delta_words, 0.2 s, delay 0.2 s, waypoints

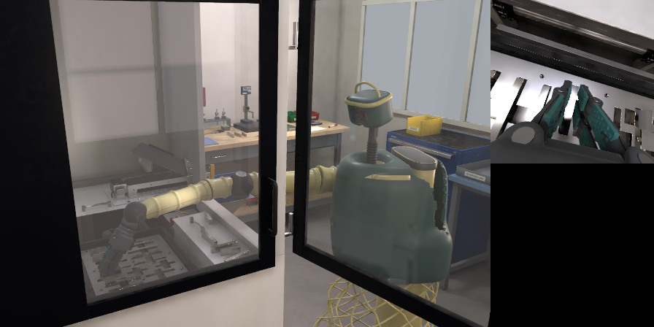R -524 854 1489, -47 84 -26, -47 0 88, 14. Base. Camera 961, 0 29 96, 100 1 0

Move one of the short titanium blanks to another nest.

R left 7 down 5 near 1 cw 1 tipleft 1 close 14 B500500500
